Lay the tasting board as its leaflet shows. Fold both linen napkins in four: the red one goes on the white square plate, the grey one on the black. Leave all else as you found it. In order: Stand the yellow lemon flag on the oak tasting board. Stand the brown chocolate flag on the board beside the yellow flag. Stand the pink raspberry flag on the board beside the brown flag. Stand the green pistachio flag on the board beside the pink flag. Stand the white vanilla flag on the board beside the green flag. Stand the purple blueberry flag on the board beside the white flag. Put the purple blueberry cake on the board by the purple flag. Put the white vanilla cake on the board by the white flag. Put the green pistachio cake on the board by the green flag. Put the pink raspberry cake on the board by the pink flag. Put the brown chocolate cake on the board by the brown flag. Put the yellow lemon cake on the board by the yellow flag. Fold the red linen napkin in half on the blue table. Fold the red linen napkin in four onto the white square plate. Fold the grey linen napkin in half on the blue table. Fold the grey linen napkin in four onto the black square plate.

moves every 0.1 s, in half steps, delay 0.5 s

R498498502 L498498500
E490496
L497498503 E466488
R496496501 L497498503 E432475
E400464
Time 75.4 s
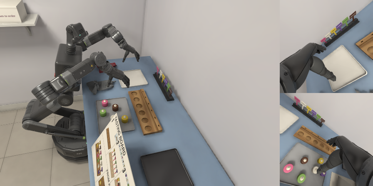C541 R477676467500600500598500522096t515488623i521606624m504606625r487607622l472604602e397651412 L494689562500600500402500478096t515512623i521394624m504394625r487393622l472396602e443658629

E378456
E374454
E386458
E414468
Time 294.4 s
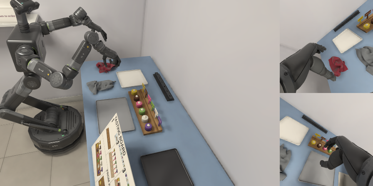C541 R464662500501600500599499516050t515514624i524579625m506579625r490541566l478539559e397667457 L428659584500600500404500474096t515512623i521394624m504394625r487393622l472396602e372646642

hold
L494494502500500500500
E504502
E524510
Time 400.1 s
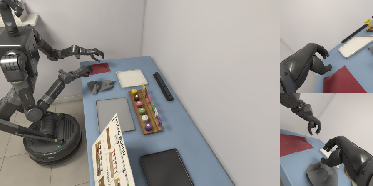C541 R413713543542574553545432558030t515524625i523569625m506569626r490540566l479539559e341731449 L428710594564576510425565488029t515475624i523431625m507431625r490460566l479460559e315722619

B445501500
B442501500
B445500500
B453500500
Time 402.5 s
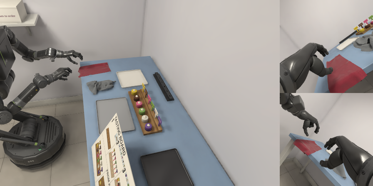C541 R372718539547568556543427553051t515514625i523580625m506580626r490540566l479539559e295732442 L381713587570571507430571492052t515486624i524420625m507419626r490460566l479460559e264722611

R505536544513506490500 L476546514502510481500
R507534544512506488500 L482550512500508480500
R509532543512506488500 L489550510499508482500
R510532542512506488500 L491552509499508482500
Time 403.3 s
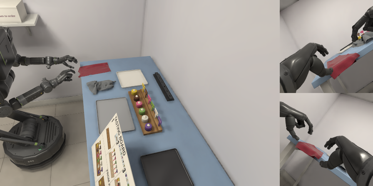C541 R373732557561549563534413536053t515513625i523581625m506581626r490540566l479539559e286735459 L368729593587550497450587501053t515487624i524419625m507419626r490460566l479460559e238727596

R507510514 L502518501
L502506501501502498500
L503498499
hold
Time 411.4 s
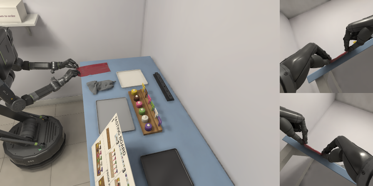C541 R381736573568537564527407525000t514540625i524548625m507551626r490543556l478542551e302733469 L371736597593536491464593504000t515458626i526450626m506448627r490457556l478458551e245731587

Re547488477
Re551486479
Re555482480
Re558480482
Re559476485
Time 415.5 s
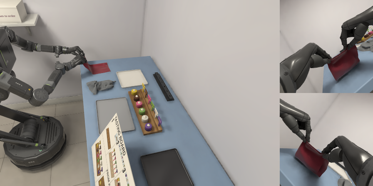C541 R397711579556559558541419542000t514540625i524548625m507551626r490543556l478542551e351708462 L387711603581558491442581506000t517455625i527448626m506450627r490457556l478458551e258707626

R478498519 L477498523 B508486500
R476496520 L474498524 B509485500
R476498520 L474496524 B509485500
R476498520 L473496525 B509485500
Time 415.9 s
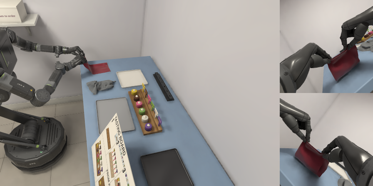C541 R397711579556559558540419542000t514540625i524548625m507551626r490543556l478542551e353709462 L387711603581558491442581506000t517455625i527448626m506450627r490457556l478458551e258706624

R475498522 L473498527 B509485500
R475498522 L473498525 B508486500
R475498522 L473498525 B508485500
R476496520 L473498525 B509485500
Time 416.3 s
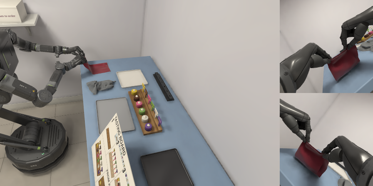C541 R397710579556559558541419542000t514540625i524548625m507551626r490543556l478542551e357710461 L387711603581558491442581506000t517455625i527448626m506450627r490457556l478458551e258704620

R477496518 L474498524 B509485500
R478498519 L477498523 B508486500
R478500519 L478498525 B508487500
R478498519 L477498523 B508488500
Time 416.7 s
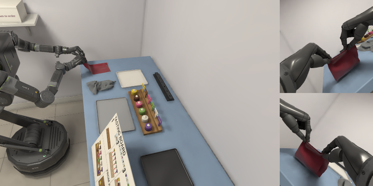C541 R397711579556559558540419542000t514540625i524548625m507551626r490543556l478542551e360711461 L387711603581558491442582506000t517455625i527448626m506450627r490457556l478458551e257702615

R479498517 L479498522 B507488500
R483498514 L480498520 B506489500
R484496511 L482496516e483498495 B506490499
R486496511 L482498516 B505491500
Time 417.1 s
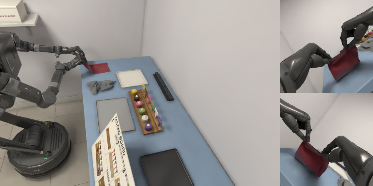C541 R397711579556559558540419542000t514540625i524548625m507551626r490543556l478542551e362711461 L387711603581558491442581506000t517455625i527448626m506450627r490457556l478458551e257700610

R486498511 L486500516 B505492500
R490498509 L487500514 B504493500
R491498505 L491498511 B503494500
R494498504 L492498508 B502496500
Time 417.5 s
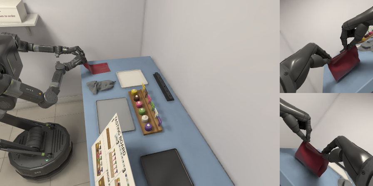C541 R397711579556559558540419542000t514540625i524548625m507551626r490543556l478542551e364712461 L387711603581558491442582506000t517455625i527448626m506450627r490457556l478458551e258698606

R495496502 L493498506 B502497500
hold
hold
R502498496
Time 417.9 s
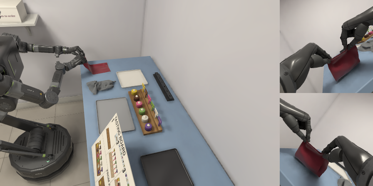C541 R397711579556559558540419542000t514540625i524548625m507551626r490543556l478542551e365712461 L387710603581558491442582506000t517455625i527448626m506450627r490457556l478458551e258698602

hold
hold
hold
R501498498 L501498498
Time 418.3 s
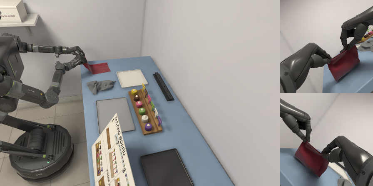C541 R397711579556559558540419542000t514540625i524548625m507551626r490543556l478542551e366712461 L387711603581558491442582506000t517455625i527448626m506450627r490457556l478458551e259697601

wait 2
Le500512491
Le500520485
Le501524483
Le502524481
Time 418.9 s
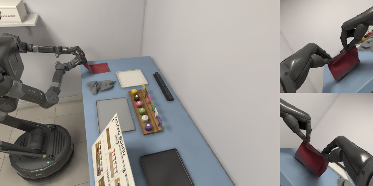C541 R397711579556559558540419542000t514540625i524548625m507551626r490543556l478542551e366712461 L387711603581558491442582506000t517455625i527448626m506450627r490457556l478458551e259697601

Le503528477
Le504530476
Le508534473
Le510538467
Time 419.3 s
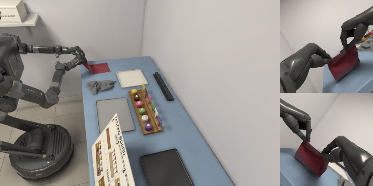C541 R397711579556558558540419542000t514540625i524548625m507551626r490543556l478542551e366712462 L387711603581558492442581506000t517455625i527448626m506450627r490457556l478458551e259699600

Le514542463
Le518544460
hold
hold
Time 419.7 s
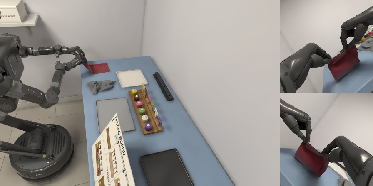C541 R397711579556558558540419542000t514540625i524548625m507551626r490543556l478542551e365712462 L387711603581558492442581506000t517455625i527448626m506450627r490457556l478458551e259705596

hold
hold
R511486500e517482505 L512486503499500497500
R523474503503500499500e534466508 L524474506500502496500
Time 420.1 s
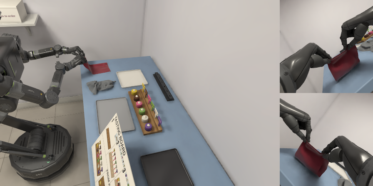C541 R397711579556558558540419542000t514540625i524548625m507551626r490543556l478542551e365712462 L387711603581558492442582506000t517455625i527448626m506450627r490457556l478458551e262713588

R534464508503502497500e541454512 L535464511500502496500
R537462510503502497500e540452513 L538460513500502496500
R539454511504500495500e544442515 L542452514501500494500e543492526
R542452508504502495500e544434513 L543448511501500494500e546490525
R545446507504502495500e540434513 L546444509501502494500
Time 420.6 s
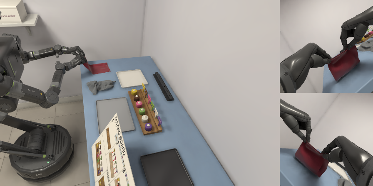C541 R397710580556558558540419542000t514540625i524548625m507551626r490543556l478542551e367711462 L388710604581557491443582506000t517455625i527448626m506450627r490457556l478458551e263714588

R548442506504502495500e530444511 L549442508500502496500
R547440503504502495500e530444507 L548440506500500496500
R547436499505502493500e527444503 L548436501499500493500
R543436491505502493500e522456499 L545436496499502493500
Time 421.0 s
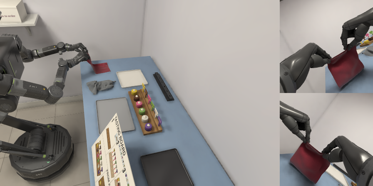C541 R405702582558555560539417539000t514540625i524548625m507551626r490543556l478542551e375701464 L396702606583554490446584506000t517455625i527448626m506450627r490457556l478458551e271712593

R543436486504502495500e518466495 L543434491501502494500
R540438483504500495500e521462492 L541434486500500496500
R539436482506500496500e525448489 L540434483501500494500
R536438479504502495500e523450488 L539436482501502494500
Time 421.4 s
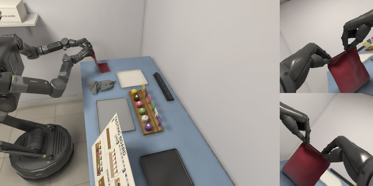C541 R415691584561551560536414536000t514540625i524548625m507551626r490543556l478542551e383688466 L406691608585551489449586506000t517455625i527448626m506450627r490457556l478458551e281707600

R534442478504502495500e516462488 L535442480501502494500
R529446478 L530444481499500493500
R529448478503502497500 L528448482
R523456482503502497500 L525456483500502496500
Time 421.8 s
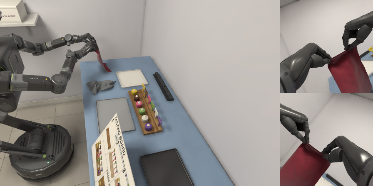C541 R424678582564547561534412533000t514540625i524548625m507551626r490543556l478542551e387680465 L416678607587548488453588506000t517455625i527448626m506450627r490457556l478458551e290700606

R519464482503500497500e510474491 L522460486501502494500
R512478488 L511476490
R503490493501500498500 L502488495
hold
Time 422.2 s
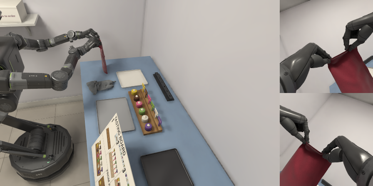C541 R431666579565543562532410530000t514540625i524548625m507551626r490543556l478542551e391671462 L424666604589544487457590506000t517455625i527448626m506450627r490457556l478458551e298694609

hold
hold
hold
hold
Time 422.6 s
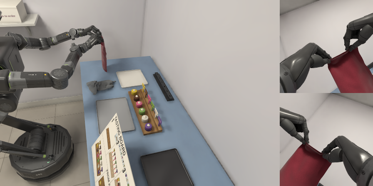C541 R436659576566541563530409528000t514540625i524548625m507551626r490543556l478542551e393666460 L428659601590541486460591507000t517455625i527448626m506450627r490457556l478458551e304691610

hold
hold
hold
hold
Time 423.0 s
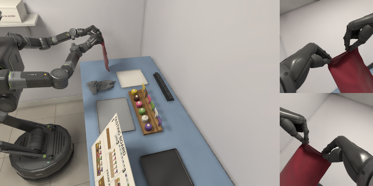C541 R436659576567541562530409527000t514540625i524548625m507551626r490543556l478542551e393666460 L428659602590541486460591506000t517455625i527448626m506450627r490457556l478458551e304690610

hold
hold
hold
hold
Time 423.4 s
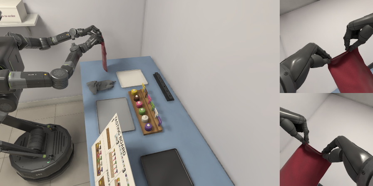C541 R436659576567541562530409527000t514540625i524548625m507551626r490543556l478542551e393666460 L428659601590541486460591506000t517455625i527448626m506450627r490457556l478458551e304690610

hold
B502501500
B509505500
B520511500
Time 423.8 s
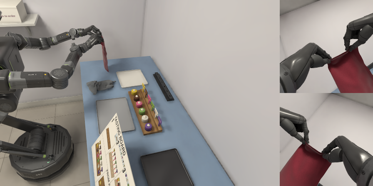C541 R436659576567541562530409527000t514540625i524548625m507551626r490543556l478542551e393666460 L428659601590541486460591506000t517455625i527448626m506450627r490457556l478458551e304690610

B530518500
B540523500
B548528500
L504502502 B554531500
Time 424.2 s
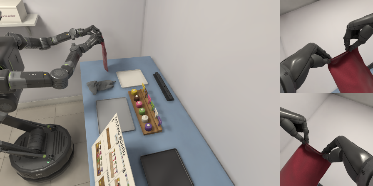C541 R436659576567541562530409527000t514540625i524548625m507551626r490543556l478542551e393666460 L428659602590541486460591506000t517455625i527448626m506450627r490457556l478458551e304690610

B556533500
B557533499
B556532499
B553530500
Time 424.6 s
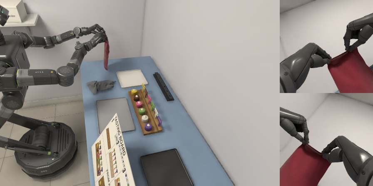C541 R445658585567540562530409527000t514540625i524548625m507551626r490543556l478542551e403666470 L437658610590541487460591507000t517455625i527448626m506450627r490457556l478458551e313691619

B546527500
B538522500
B528516500
B518510500
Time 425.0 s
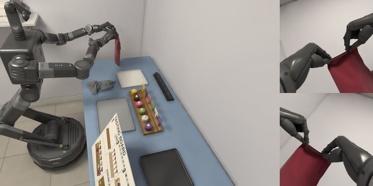C541 R464659605567541562530409528000t514540625i524548625m507551626r490543556l478542551e421666488 L457659630590541486459591506000t517455625i527448626m506450627r490457556l478458551e332691638

hold
hold
hold
hold
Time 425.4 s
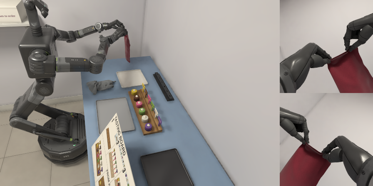C541 R481660622567541562530409528000t514540625i524548625m507551626r490543556l478542551e438666504 L474660647590541486459591506000t517455625i527448626m506450627r490457556l478458551e348690655

hold
hold
hold
hold
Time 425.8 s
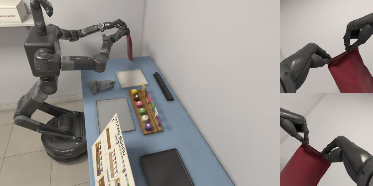C541 R484659624567541562530409527000t514540625i524548625m507551626r490543556l478542551e442666508 L477659650590541486460591507000t517455625i527448626m506450627r490457556l478458551e352690659

R497496497
L498496495
hold
L499498497
